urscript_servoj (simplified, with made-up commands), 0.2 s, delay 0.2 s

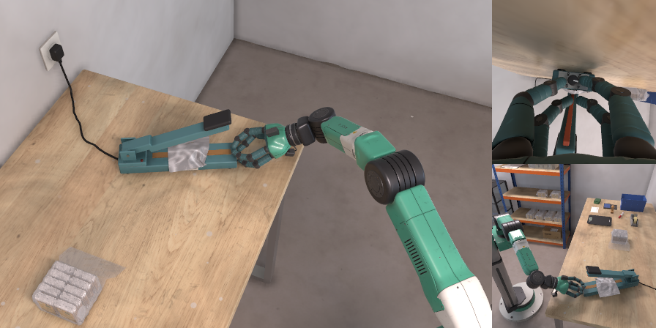R joints 91 65 55 -104 -59 -30, 256 -736 38, 82 -36 -45, 33 93 -14, 19, tips 18 -19 145, 18 16 146, -18 10 145, -18 -9 146. Torso joints 735. Camera 648 129 1214, -27 -55 -79, -91 41 2
servoj([1.5871, 1.1418, 0.9663, -1.8178, -1.0220, -0.5303])
rq_move(217)
set_thumb([0.018, -0.019, 0.145])
set_index([0.018, 0.016, 0.146])
set_middle([-0.018, 0.010, 0.145])
set_ring([-0.018, -0.009, 0.146])
set_torso([0.735])

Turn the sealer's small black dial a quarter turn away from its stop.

servoj([1.5624, 1.0448, 1.2459, -1.5363, -0.8718, -1.1249])
rq_move(215)
set_thumb([0.017, -0.019, 0.145])
set_index([0.018, 0.017, 0.147])
set_middle([-0.018, 0.010, 0.146])
